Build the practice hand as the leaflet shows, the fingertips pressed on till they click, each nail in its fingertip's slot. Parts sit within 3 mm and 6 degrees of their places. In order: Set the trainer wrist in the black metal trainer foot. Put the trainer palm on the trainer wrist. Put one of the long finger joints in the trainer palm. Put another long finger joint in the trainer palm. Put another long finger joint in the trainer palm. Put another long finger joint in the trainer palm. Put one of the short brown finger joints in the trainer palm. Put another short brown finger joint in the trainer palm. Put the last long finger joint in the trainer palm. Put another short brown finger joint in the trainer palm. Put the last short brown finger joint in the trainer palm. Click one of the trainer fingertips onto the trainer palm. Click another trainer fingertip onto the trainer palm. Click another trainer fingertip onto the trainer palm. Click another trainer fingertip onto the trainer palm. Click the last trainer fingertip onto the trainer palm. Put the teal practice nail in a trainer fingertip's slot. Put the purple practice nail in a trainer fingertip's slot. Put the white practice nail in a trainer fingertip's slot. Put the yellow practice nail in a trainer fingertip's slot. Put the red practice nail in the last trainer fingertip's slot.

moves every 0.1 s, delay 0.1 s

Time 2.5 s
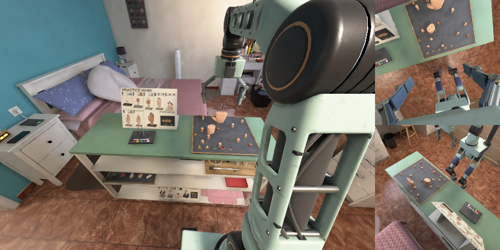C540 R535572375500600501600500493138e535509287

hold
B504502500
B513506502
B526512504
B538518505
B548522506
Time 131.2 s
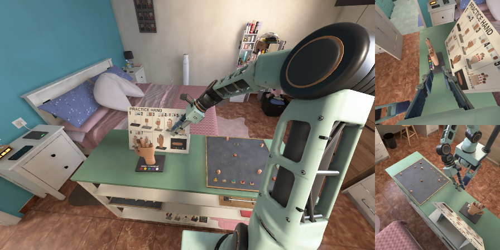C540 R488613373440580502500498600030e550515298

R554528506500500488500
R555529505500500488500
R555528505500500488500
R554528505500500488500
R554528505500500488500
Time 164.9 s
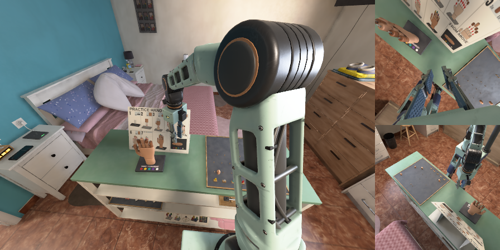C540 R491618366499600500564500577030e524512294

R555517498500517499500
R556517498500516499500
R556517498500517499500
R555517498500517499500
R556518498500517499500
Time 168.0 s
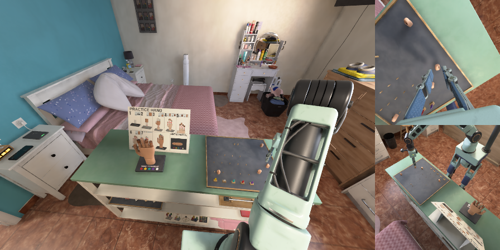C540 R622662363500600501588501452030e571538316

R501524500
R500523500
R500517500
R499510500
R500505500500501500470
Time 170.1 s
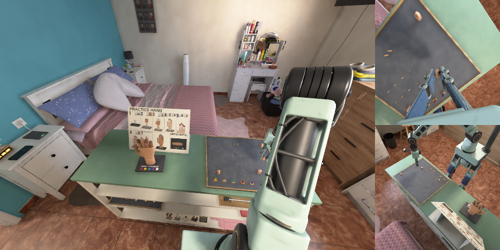C540 R604651364501600502582500442017e556526311

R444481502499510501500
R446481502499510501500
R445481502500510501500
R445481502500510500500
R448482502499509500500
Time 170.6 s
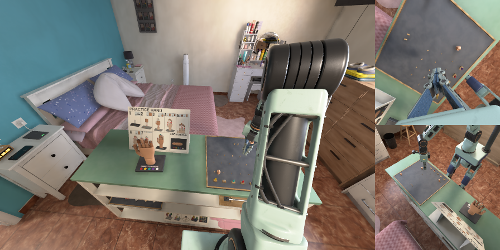C540 R573640364500600501569501428000e538516302

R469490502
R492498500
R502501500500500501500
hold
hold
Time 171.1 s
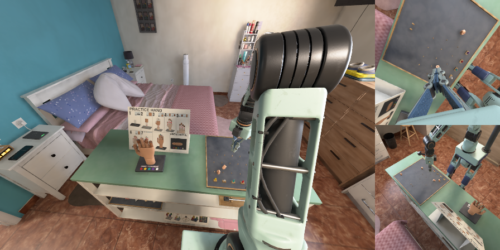C540 R562637365500600501565500424000e535515300

R500500500
hold
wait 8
R499503499502501497527
R497507498504501494500
R493512496507501490500
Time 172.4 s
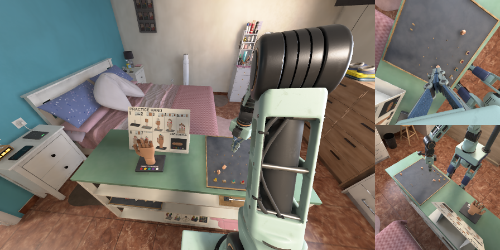C540 R562638364503600503564500423002e533514298

R491516494509502486500
R490516494510503485500
R490516494511502486500
R491517494511502486500
R490517494511502486500
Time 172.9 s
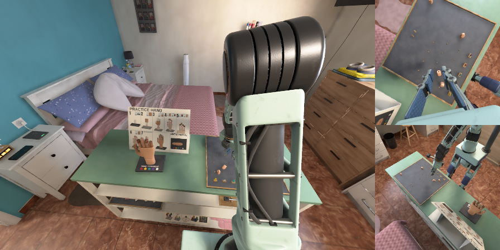C540 R557647361527594520561499421027e514515295

R489517495510502485500
R490517495511502485500
R491517496511502486500
R493520497510501488500
R495521498507501491500
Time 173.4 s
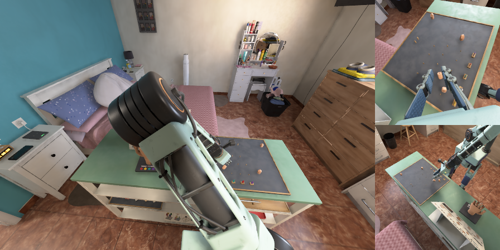C540 R552657358551579535558500418027e473539292

R498517498503500496500
R500512499501500499500
R501506499
hold
hold
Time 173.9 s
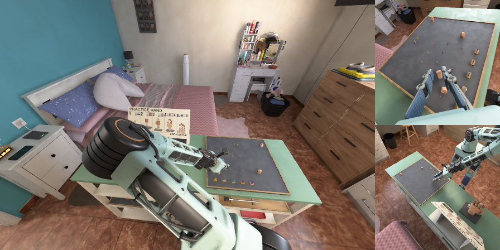C540 R551664358555574539557500418027e466549292

hold
hold
hold
hold
R501505501
R503511502500500501500
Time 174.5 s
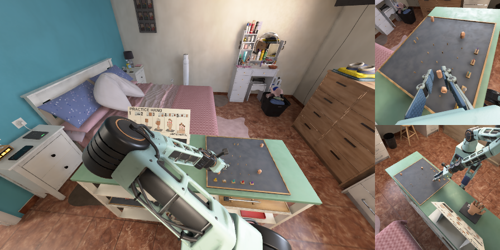C540 R551666358555574539557500418027e466549293

R504514503
R504513503
R503510502
R501506501
R502504500
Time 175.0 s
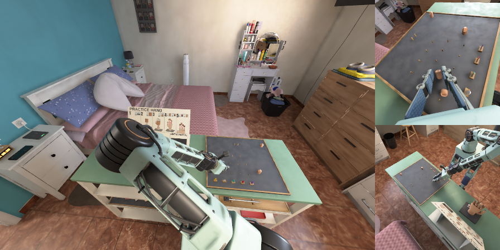C540 R552671359555574539557501418027e466554298

R502504500
R501504501
R500503501500500501482
R500502501
hold
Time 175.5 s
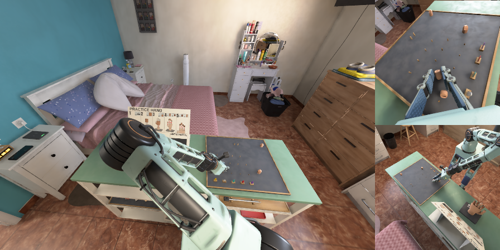C540 R553673359554575539557501418017e466555300

R500500500
hold
R500497500499500501500
R501495500498500503500
R503497499494500508500
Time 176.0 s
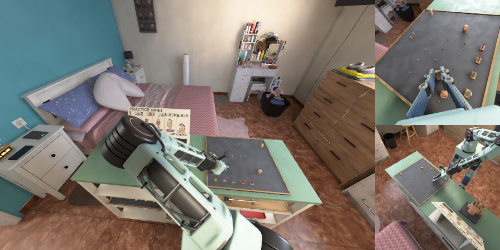C540 R553671359553576538557501418017e469552301

R503501499491500512500
R503502500491500514500
R502502500491499514500
R502502499491499514500
R503502499491500514500
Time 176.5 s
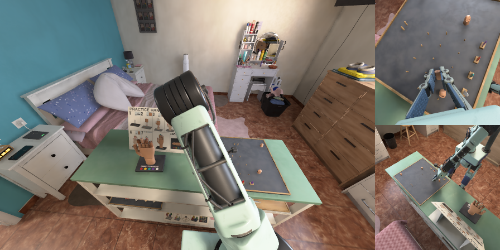C540 R555672359533591524557501418017e505530312

R503502499491500514500
R502502499492499513500
R502502500492499513500
R502502500492500514500e558501499
R501502500493500514500
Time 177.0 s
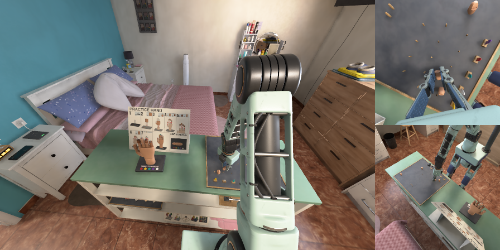C540 R556672360510599509558502418017e541525314

R500502499493500512500
R500503500495500508500
R500505500498500504510
R499505499
hold
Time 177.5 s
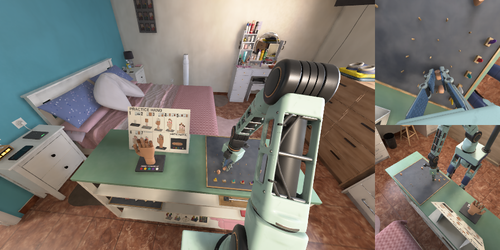C540 R557673360497600502557503418023e554527314

R500502500
hold
hold
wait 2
R500498500
R500494500500500500503
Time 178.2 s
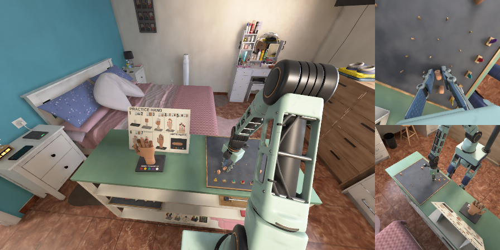C540 R557672360498600502557503418027e553527314

R500489500
R500485500501500499500
R498484499502500496500
R496484498504500493500
R495490497506500490500
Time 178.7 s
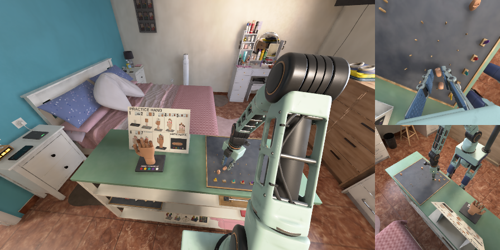C540 R556665359501600505558503418030e547521308

R496495496507500489500e463491494
R495498496507500488500e457495496
R495498497507501488500
R495498497507501488500
R495499497507500488500
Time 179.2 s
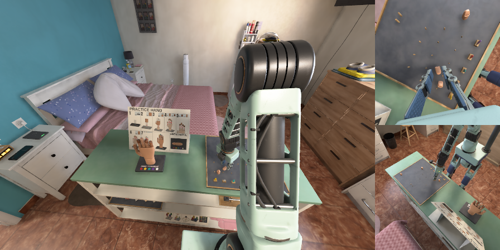C540 R553663357521596518557503418030e522519305

R495499497507500488500
R495498498507500488500
R496498498508500488500
R495499498509501487500
R493498497510500484500
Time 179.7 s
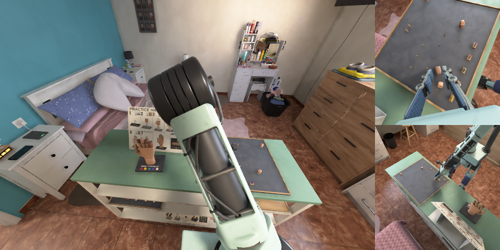C540 R551663355540586530557502418030e485532298

R492497496510500484500
R493498498508500487500
R497499499505500492500
R499500499503500496500
hold
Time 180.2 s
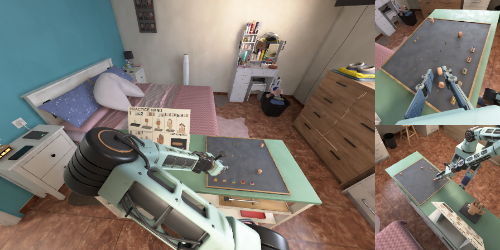C540 R548662354557571541557501418030e460552284

R500501500
hold
hold
hold
R502505501
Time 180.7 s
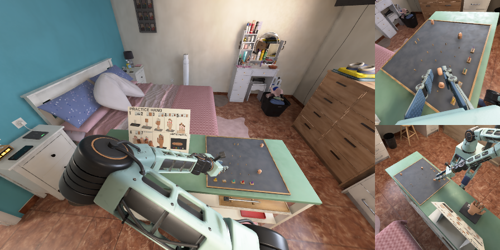C540 R548663354558570541557501418030e459552283

R505511503
R508516504499501501500
R509519504
R508518504
R504514502
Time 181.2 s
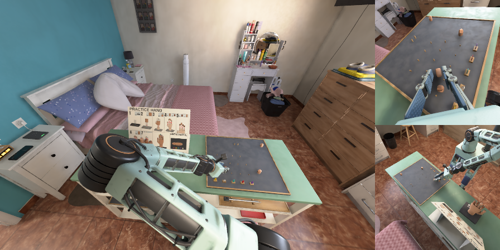C540 R551671356558571540557501418030e459560292

R502508501
R501505501500500500470
hold
R499500500
hold
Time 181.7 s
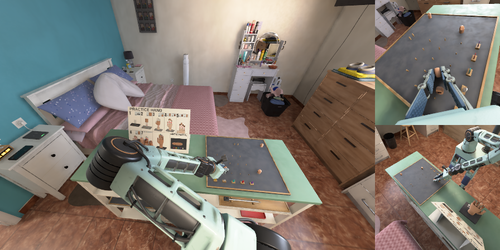C540 R552673356558571540556501417017e459563293

hold
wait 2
R500499500
R500497500
R500495500
R500494500
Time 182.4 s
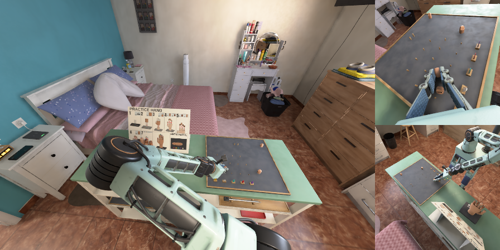C540 R552673356558571540557501418017e459562293

R500490500
R500485499500500501500
R501481500498500503500
R502481500496500505500
R503488501492500509500
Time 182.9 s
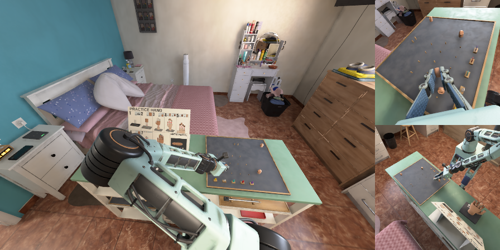C540 R552665356555574539557501418017e467548293

R504496501489500513500
R504499503488500516500
R504499502489500515500
R503499502490499514500
R502501503490499513500
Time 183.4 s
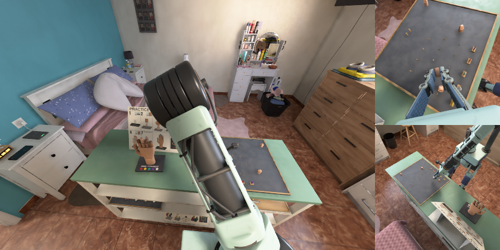C540 R554662357534592522557499418017e508522304

R502501503490500513500e567488508
R502501503490500515500e559495506
R502501502488500517500e556501508
R502501503487500519500e550508511
R502502504486499521500e546515516
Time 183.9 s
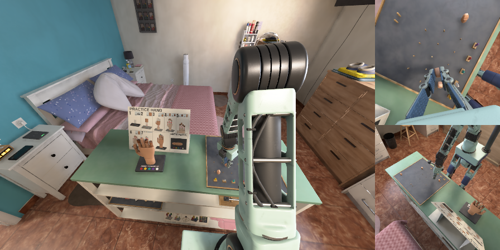C540 R556662359511599504558497419017e539521309

R503502504483499525500e550526523
R504502505480499530500e557541531
R505502506479500532500
R504502506479500531500
R503506504482499527500
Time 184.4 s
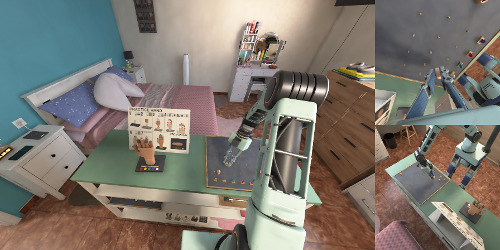C540 R559661362463588470561499421017e566544324

R503512503486500521500
R501516501492500512500
R498516499497500505500
R497511499
hold
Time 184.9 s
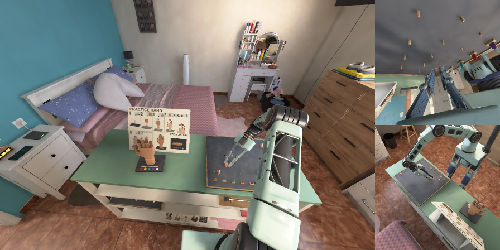C540 R560667363442569456562501421017e575565331

hold
hold
hold
R501504500500500499500
R501508501501500498500
R501510501501500498500
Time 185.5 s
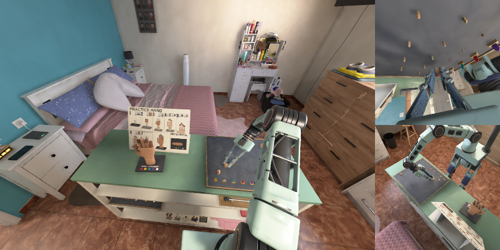C540 R560669363443570456562501421017e574565331

R500509500
R500507500
R500504500500500500513
R500502500
hold
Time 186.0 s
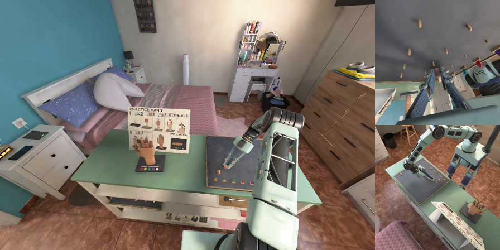C540 R560672363444570456562500421022e574567332

hold
R500500500
R500494500
R500486500
R500477500
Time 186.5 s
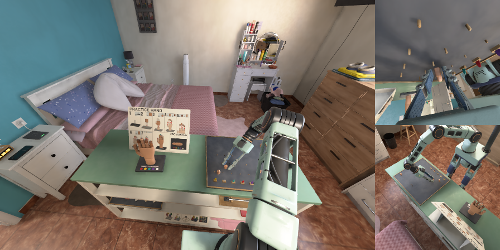C540 R560670363444571457562501421030e574565331

R500473500
R499478500499502497500
R499487500498506494500
R499492500496513487500
R499494499495519480500
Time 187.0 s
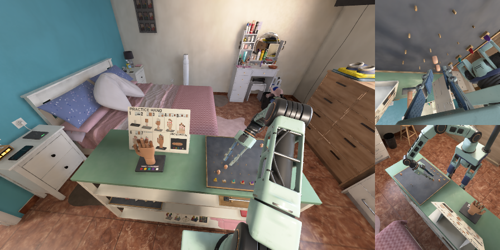C540 R560660363446574459556495417030e570553328

R498496498495523477500
R498499498495525477500
R498500499497527477500
R498500499498528478500
R498500498500529479500
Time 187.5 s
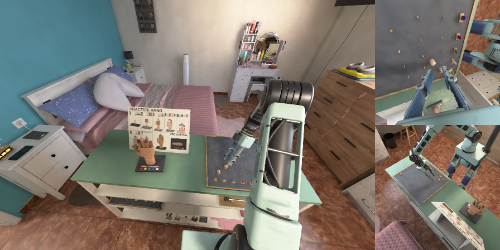C540 R559659362467591475498474404030e554536322

R499500498501529481500
R499499498502530482500
R498500499504531483500
R498500499505530484500
R499499499506528486500
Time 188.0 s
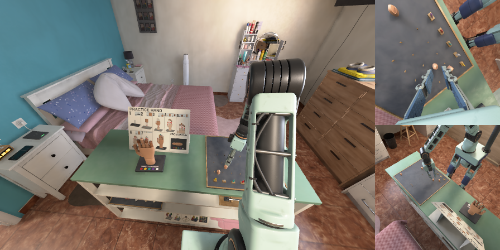C540 R558659361487599492444486418030e537525314

R498499499505522489500
R499500499504514493500
R500500500502507497500
hold
hold
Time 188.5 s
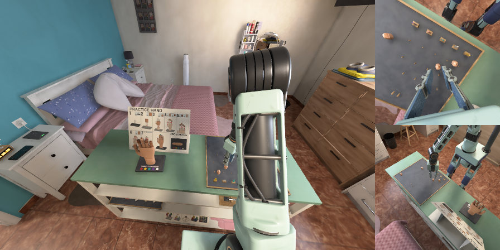C540 R557659361500600501421501438030e530522311

hold
hold
R499506500
R499513500
R499520500
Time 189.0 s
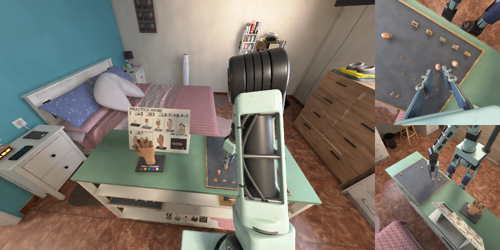C540 R557662361500600501422500438030e530524313

R499525500
R499522500500501500500
R499517500
R500510500
R500505500500500500470
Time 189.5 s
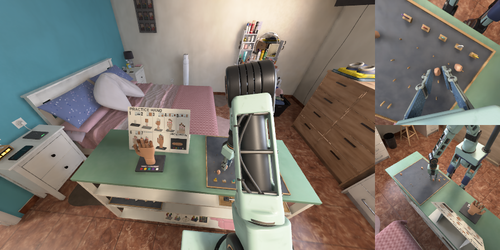C540 R557672361500600501421500438030e532530319

hold
hold
hold
hold
hold
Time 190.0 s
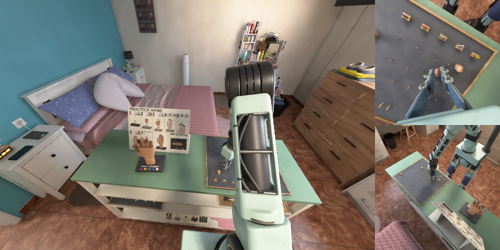C540 R557673361500600500421500438017e532530319

R500499500
R500493500
R500486500
R500477500
R498471500500499500500
R487468501500497500500
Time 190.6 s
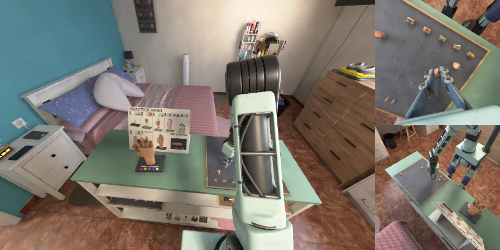C540 R556663361500600501422500438017e530524313

R475467502500494500500
R462467503499491500500
R454468503499489500500
R450470504500488500500
R448470504500488500500
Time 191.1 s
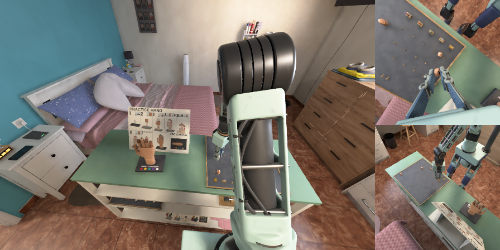C540 R536645362500600501433501425017e521516299

R447470504499488500500
R447470504499488501500
R448471504500488501500
R448471504500487501500
R448471503500487501500
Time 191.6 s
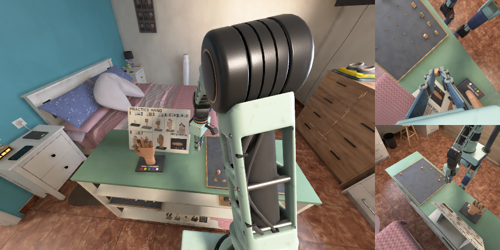C540 R507629364500600501453501412017e515512290

R448470503500488501500
R448471503500488500500
R447471504500488500500
R447474504499488500500
R447475504499488501500
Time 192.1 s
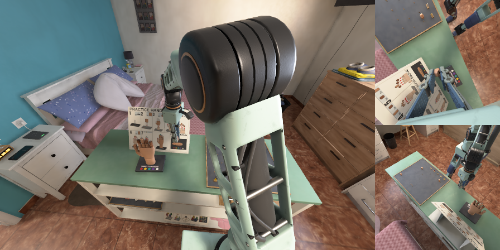C540 R478612365500600501474501403017e508513288

R444480504500489501500
R443486504500490501500
R441492504500490500500
R442497504501491500500
R449502503501492501500
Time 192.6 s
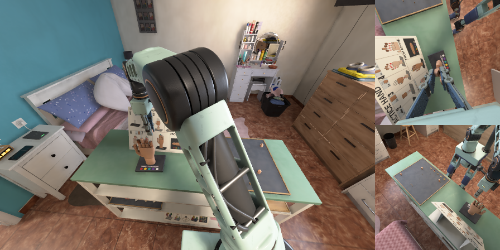C540 R447605367500600500493500400017e495523295

R458504503500494501500
R471504502500496501500
R482503501
R492501501
hold
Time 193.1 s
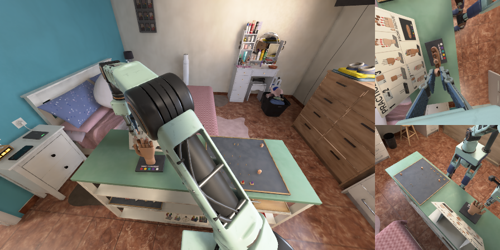C540 R432606368500600501500501400017e487531299

hold
hold
hold
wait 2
R501506500
R501513499
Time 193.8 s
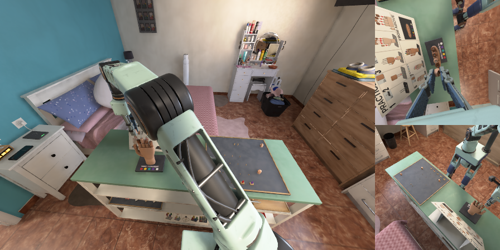C540 R432606368499600501500501400017e487531299

R501518499500501500500
R501519499
R501514500
R500509500
R500506500
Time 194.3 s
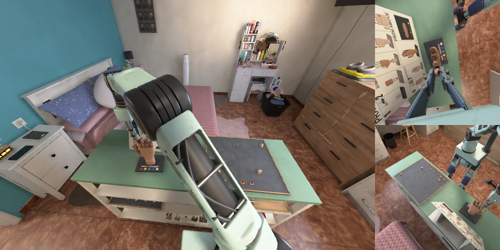C540 R433615368499600501499501400017e486531299

R500505500
R500504500
hold
hold
R501506500
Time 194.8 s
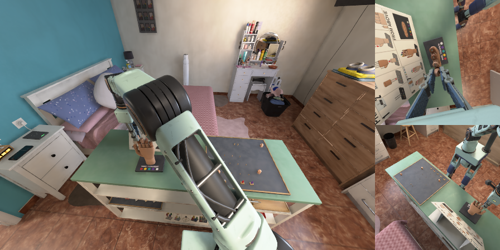C540 R432616368499600501499501400017e486531300

R501509500
R500512500
R500514500499501500500
hold
hold
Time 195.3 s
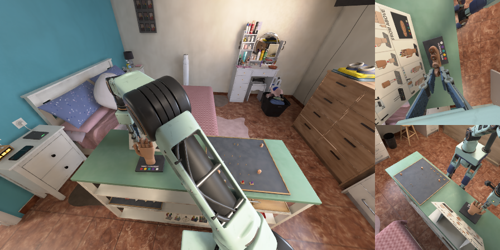C540 R432618368498600501498501400017e486532300

R501509500
hold
R501508500
R501505500
R501501500499500499513
R501500500
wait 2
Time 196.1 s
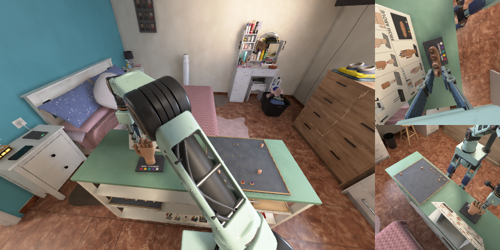C540 R433618368499600500498500400030e486532300

R500499500
R500493500
R500486500
R500478500
R501473500500500499500
